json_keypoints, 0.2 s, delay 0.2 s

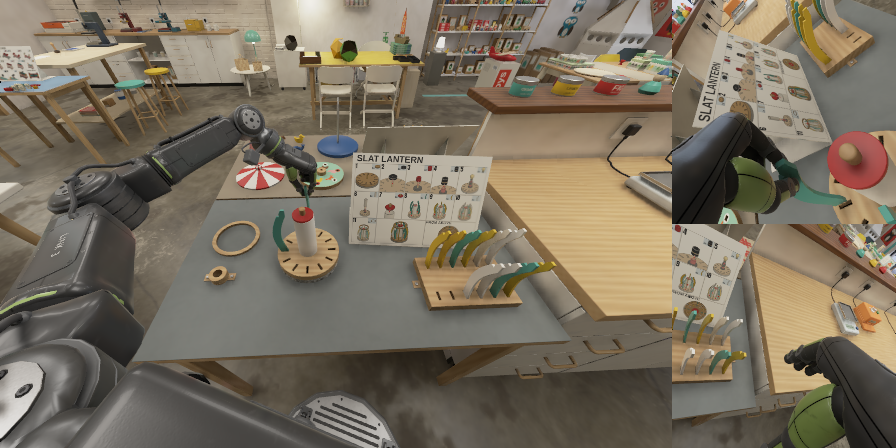R 350 -340 1197, 1 0 -100, 97 -25 1, 96, tips 15 -12 123, 21 106 124, 4 106 125, -13 107 122, -28 104 102. L 558 255 1018, 5 -3 -100, -38 92 -5, 0, tips 15 -39 125, 16 -55 125, 6 -46 63, -10 -43 56, -22 -41 51. Base. Head 17 46. Camera 99 24 1408, 67 21 -72, 30 -96 0
{"right": {"points": [348.8, -339.9, 1317.1, 293.7, -325.7, 1196.6, 405.9, -355.1, 1197.6], "thumb": [15.0, -12.0, 123.1], "index": [21.1, 105.7, 124.2], "middle": [4.0, 106.3, 125.3], "ring": [-12.5, 106.7, 121.6], "little": [-28.1, 104.4, 102.2]}, "left": {"points": [552.5, 258.9, 1137.3, 554.6, 264.5, 1017.1, 562.2, 246.0, 1018.0], "thumb": [15.1, -39.5, 124.5], "index": [16.1, -55.2, 125.5], "middle": [6.3, -45.5, 63.0], "ring": [-9.9, -42.9, 56.0], "little": [-21.9, -41.5, 51.2]}, "base": [0.0, 0.0, 0.000], "head": [0.300, 0.799]}

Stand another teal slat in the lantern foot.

{"right": {"points": [349.7, -340.4, 1316.5, 294.5, -326.2, 1196.1, 406.7, -355.6, 1197.0]}, "left": {"points": [548.8, 254.7, 1134.2, 550.9, 259.5, 1013.9, 558.5, 241.0, 1015.0], "thumb": [17.6, -52.4, 120.2], "index": [18.1, -43.2, 120.8], "middle": [6.3, -45.5, 62.9], "ring": [-10.0, -43.2, 56.0], "little": [-21.3, -41.0, 51.6]}, "base": [0.1, 0.1, 0.000], "head": [0.298, 0.799]}
